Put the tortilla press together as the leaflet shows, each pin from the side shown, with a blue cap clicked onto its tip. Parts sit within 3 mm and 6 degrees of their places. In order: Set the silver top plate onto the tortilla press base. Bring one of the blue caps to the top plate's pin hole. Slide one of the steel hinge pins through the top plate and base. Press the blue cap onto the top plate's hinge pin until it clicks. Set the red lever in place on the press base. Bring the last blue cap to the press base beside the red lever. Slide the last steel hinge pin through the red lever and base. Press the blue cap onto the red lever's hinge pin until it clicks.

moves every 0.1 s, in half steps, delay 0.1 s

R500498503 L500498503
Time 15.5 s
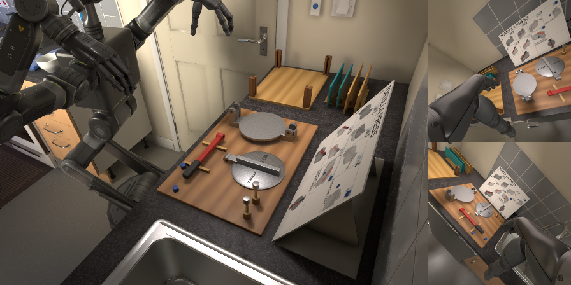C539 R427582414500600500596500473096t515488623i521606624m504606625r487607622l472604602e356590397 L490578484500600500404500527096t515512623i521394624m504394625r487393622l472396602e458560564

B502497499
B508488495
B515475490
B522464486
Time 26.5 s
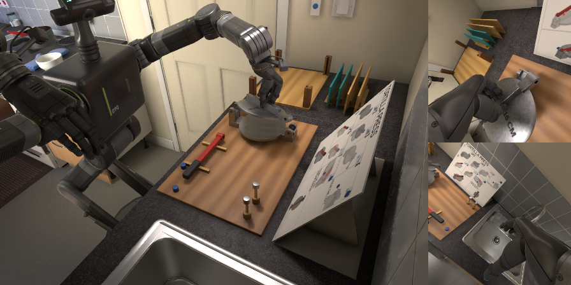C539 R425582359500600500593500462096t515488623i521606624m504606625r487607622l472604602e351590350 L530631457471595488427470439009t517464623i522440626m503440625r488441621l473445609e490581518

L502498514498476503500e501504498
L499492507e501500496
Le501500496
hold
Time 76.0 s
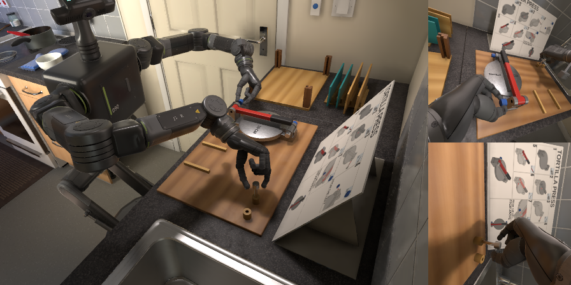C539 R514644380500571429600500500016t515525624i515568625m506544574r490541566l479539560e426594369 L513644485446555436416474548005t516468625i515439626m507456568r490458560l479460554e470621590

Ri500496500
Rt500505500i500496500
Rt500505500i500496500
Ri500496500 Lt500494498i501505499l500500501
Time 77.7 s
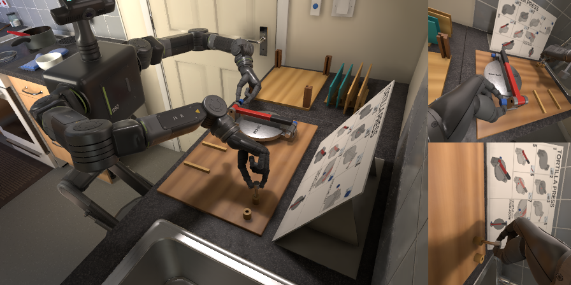C539 R514643379500571429600500500003t515535624i515562625m506544566r490541558l479540553e426593369 L513644485446555436416474548005t515467624i516439626m507456568r490458560l478460555e470621590

R496452505501502498500
R491446521507506501500m500501498r500501499l500501499
R482452542516508502500
R475464564532514502500
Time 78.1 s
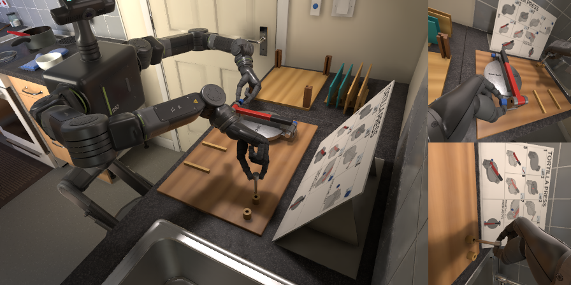C539 R514636380499571430600500499003t515535624i515562625m506544564r490541557l478541552e426590370 L513644485446555436416474548005t515467624i516439626m507456568r490458560l478460555e470621590

R470478580547522502500
R467490584556526501500e510498510 Le501502498
R465500582558528500500
R466506578560528499500
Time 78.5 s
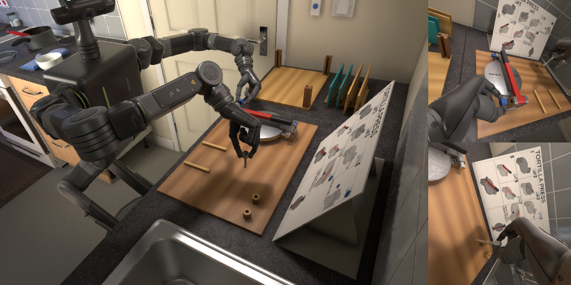C539 R509630395491587451599503487004t515535624i515562625m506545563r490542556l478542551e427588372 L513644485446555436416474548005t515467624i516439626m507456568r490458560l478460555e470621590

R468510576561530497500
R469512575562530493500
R467514574563528491500e483540474
R467516571561528490500e480538474
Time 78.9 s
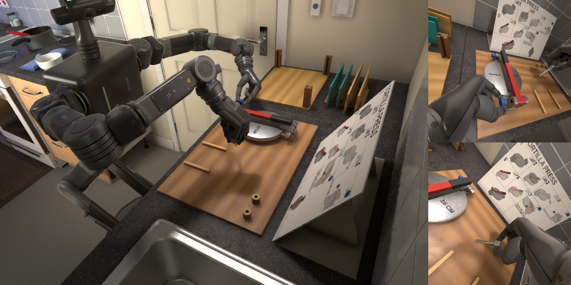C539 R502633413487599493595511470004t515535624i515562625m506545563r490542556l478542551e427594369 L513644485446555436416474548005t515467624i516439626m507456568r490458560l478460555e470621589

R469518572560528489500
R469520575558528485500 Lt500496499i501507498
R470526576558528482500
R473530576556528481500
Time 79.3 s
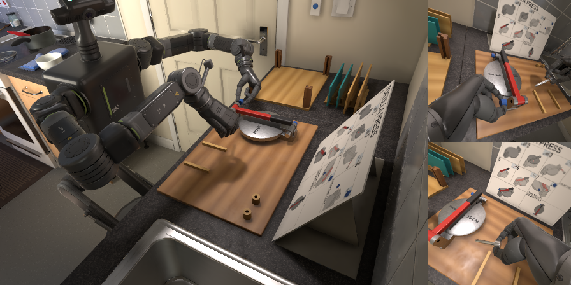C539 R496637433500591542588519457004t515535624i516562625m506545563r490542556l478542551e422603364 L513644485446555436416474548005t515467624i516439626m507456568r490458560l478460555e470621589

R476530573551526481500
R483524560540518485500
R491516541526512490500
R495510519514506496500
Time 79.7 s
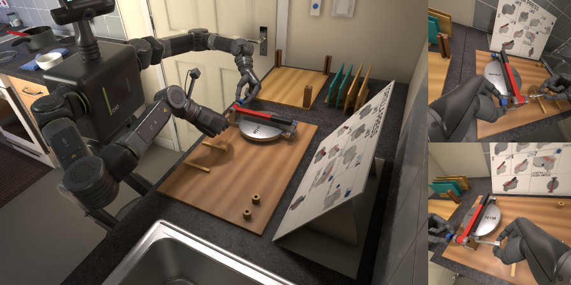C539 R492642448520570568583525450004t515535624i516562625m506545563r490542556l478542551e420617362 L513644485446555436416474548005t515468624i516439626m507456568r490458560l478460555e470621589

hold
R498498499
hold
hold
R497498500496502502500
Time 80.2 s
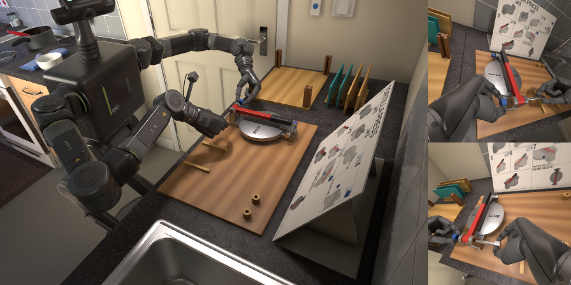C539 R492644451523566572582527449004t515535624i516562625m506545563r490542556l478542551e420620363 L513644485446555436416474548005t515468624i516439626m507456568r490458560l478460555e470621589

R500498503492502504500
R504498508
R506498512497500500500
R506498515
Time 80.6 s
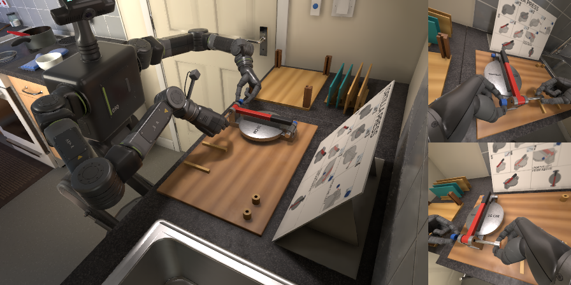C539 R493644452523568569581526448004t515535624i516562625m506545563r490542556l478542551e423619365 L513644485446555436416474548005t515468624i516439626m507456568r490458560l478460555e470621589

R506496518e519492515
R509496520
R514496524
R515498527
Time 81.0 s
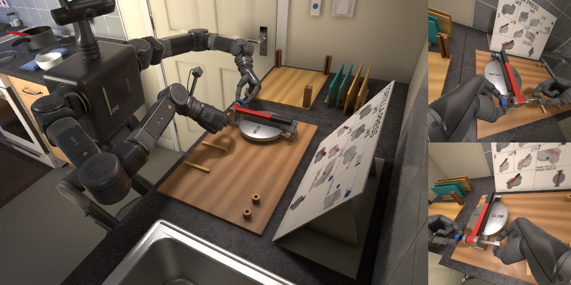C539 R495644456523569569581526447004t515535624i516562625m506545563r490542556l478542551e426618367 L513644485446555436416474548005t515468624i516439626m507456568r490458560l478460555e470621589

R515498527
R513498526
R511498524
R508498519
